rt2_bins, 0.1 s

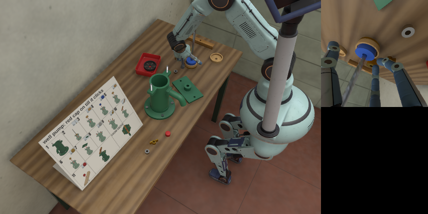R 438 -82 786, 1 -52 -86, 100 4 0, 64, tips 0 -93 142, 9 10 149, -10 10 147. Base. Camera -79 982 1897, 32 -50 -80, -84 -54 0

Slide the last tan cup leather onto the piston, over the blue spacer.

0 115 132 138 128 128 132 143 128 129 127 128 128 128 128 128 128 128 128 128
